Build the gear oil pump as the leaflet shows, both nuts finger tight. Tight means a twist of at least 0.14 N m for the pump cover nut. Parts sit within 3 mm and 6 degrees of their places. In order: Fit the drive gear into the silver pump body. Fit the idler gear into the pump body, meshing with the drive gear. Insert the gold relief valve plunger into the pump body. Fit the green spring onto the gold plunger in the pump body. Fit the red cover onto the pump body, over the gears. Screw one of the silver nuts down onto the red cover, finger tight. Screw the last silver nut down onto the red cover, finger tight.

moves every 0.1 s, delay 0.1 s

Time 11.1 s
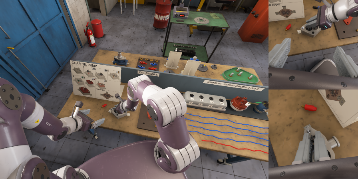C553 R462712367443575533551501586011e505601330 L446660326536573558585500447094e430550280

R500504499
R501505499
R501505499
R501504499
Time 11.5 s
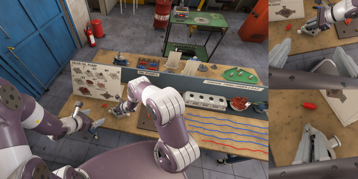C553 R462714367443575533551501586011e505604331 L446660326536573558585500447094e430550280

R500504499
R500504499
R501502499
hold
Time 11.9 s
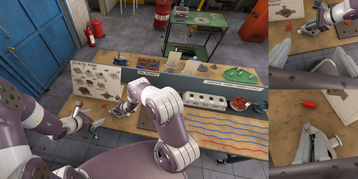C553 R462716367443575533551500586011e504606331 L446660326536573558585500447094e430550280

R501500499500500499500
hold
hold
R501499499500500500500
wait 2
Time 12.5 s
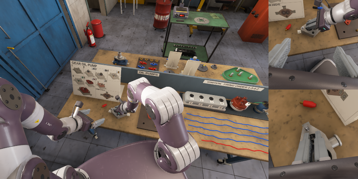C553 R462716367443575533551500586011e505606331 L446660327536573558585500447094e430550280

hold
R500499500500500500540
R500499500500500500540
R500499499500500500540
R501499499500500500513
hold
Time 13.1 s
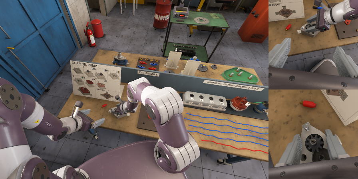C553 R462716367443576533551500586060e504606331 L446660327536573558585500447094e430550280

hold
R500498499
R500490499
R501480500
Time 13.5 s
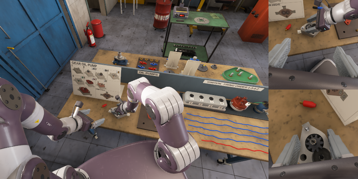C553 R462716367443576533551500586059e504605331 L446660326536573558585500447094e430550280

R511475506500503500500
R525476515500505500500
R538485521500506500500
R545493524501507500500
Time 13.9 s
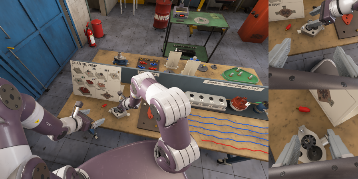C553 R471706373445575536556500583059e511596332 L446660327536573558585500447094e430550280

R549499524501508501500
R551500522501507501500
R552499519500507500500
R553499516500508500500
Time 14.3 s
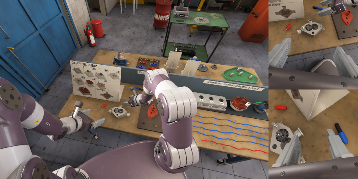C553 R491706382448574542564501577059e525596336 L446660326536573558585500447094e430550280

R553499513501508500500
R554500511501507500500
R554500508501507499500
R554500505500508499500
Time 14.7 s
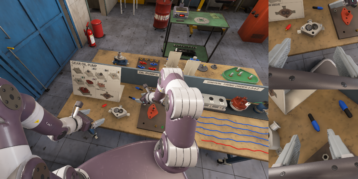C553 R511706386452574547571501571059e536596338 L446660326536573558585500447094e430550280

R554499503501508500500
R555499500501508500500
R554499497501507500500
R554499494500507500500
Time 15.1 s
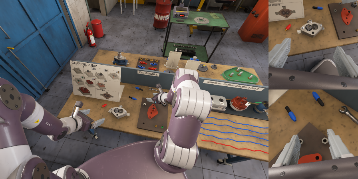C553 R536706387458573554579500562059e555597335 L446660326536573558585500447094e430550280

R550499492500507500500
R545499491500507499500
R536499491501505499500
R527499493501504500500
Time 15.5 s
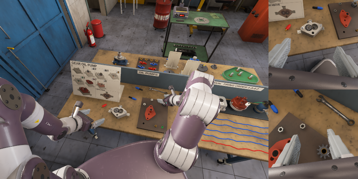C553 R555705384462573558584500555059e566597331 L446660327536573558585500447094e430550280

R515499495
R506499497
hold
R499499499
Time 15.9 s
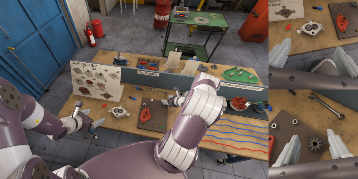C553 R559706383463572559585500553059e569598330 L446660327536573558585500447094e430550280

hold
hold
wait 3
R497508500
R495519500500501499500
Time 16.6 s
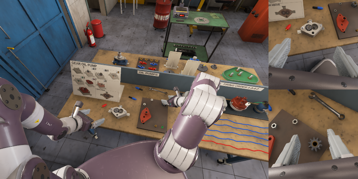C553 R559706383463572558585500553059e569598330 L446660327536573558585500447094e430550280

R496525500
R498524500
R499519500500500500500
R499514499
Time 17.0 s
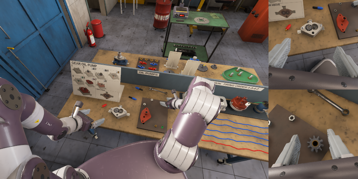C553 R558715383464573559585500552059e568606331 L446660327536573558585500447094e430550280

R499507498
hold
hold
hold
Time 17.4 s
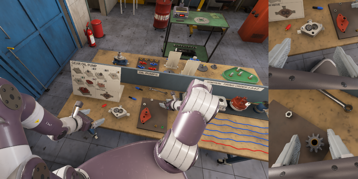C553 R557719383464573558585500552059e569610332 L446660327536573558585500447094e430550280

R500499499500500500472
hold
hold
hold
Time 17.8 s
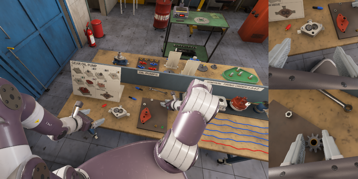C553 R557719383464573558585500552039e569610332 L446660327536573558585500447094e430550280

R500492499
R500481499
R494470500500498500490
R483463501500495500500
R469467504500492500500
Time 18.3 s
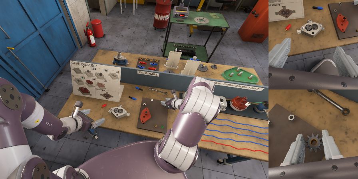C553 R557713383464573558585500553039e568604331 L446660327536574557585500447094e430550280

R455480505501491501500
R447492504501491501500
R445497502500491500500
R445498499500491500500
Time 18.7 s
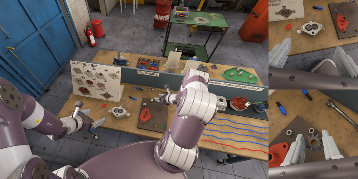C553 R541704385457573554578500562039e558596334 L446660327536573558585500447094e430550280

R445498496500491501500
R445499492500490501500
R445499490501490501500
R446499487501491501500
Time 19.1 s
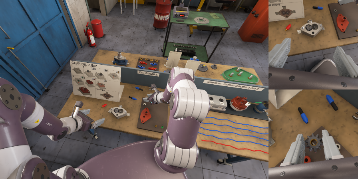C553 R518704384451573547569500572039e544595336 L446660326536573558585500447094e430550280

R447498485500491500500
R448498482500491500500
R448498480500491501500
R449499477500491501500
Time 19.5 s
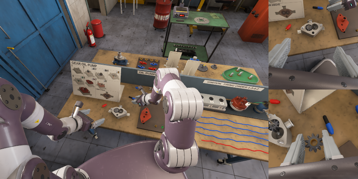C553 R494704378445573540558500581039e527595335 L446660326536573558585500447094e430550280

R451499474500491501500
R457501475500491501500e471502494
R465507477500492501500e475507498
R476513483500494500500e481513501
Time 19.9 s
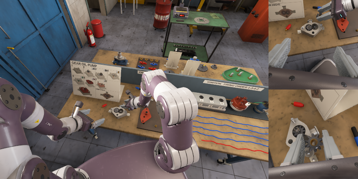C553 R477705370441573534549500587039e517595333 L446660327536573558585500447094e430550280

R488516491500496500500e490517502
R497514496e498515502 Le501501499
R500508498500499501500
R501503499
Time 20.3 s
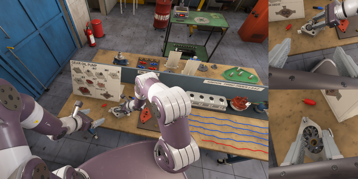C553 R470710365438573529543500590039e512601333 L446659326536573558585500447094e431549279

R501502499
hold
R500500499
hold
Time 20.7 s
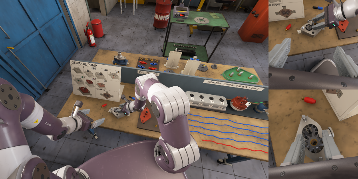C553 R470711365438573529543501590039e512602333 L446659326536573558585500447094e430549279

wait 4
R502499499
hold
hold
hold
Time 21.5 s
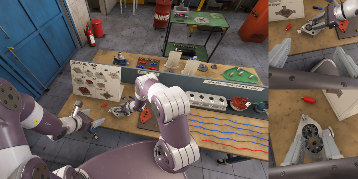C553 R470712365438573529543501590039e512602333 L446659326536573558585500447094e430549279

R500500499
R499501499
R499502499
R500503499
R501505499
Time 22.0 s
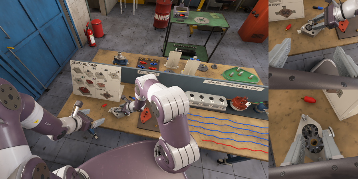C553 R470712365438573529543501590039e512603334 L446659326536573558585500447094e430549279

R501505499
R501505499
R500503499
hold
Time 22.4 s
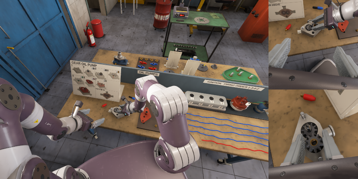C553 R470715365438573529543501590039e512605334 L446659326536573558585500447094e430549279

hold
R501499499501500500510
R501499499501500500509
R500499499500500500500
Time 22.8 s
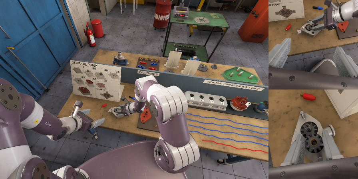C553 R470715365438573530543500590049e512606334 L446659326536573558585500447094e430549279

hold
hold
R501490499
R501478499
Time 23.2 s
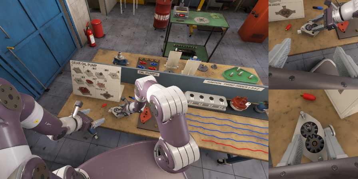C553 R470715365438573530543500590048e512606334 L446659327536573558585500447094e430549280

R512473494500502500500
R528476487500504499500
R542484481500505499500
R549493479499506499500
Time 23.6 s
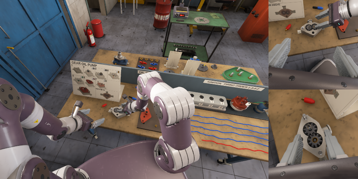C553 R478705362440573532547499588048e519594331 L446659326536573558585500447094e431549280

R552499478499506499500
R553501477499506499500
R553501477500506499500
R553501477500506499500
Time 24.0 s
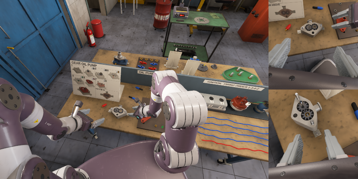C553 R496704354443574536553500585048e530592329 L446659327536573557585500447094e430549280

R554501476499506498500
R553500476499506498500
R550500477499506499500
R546501479499506499500
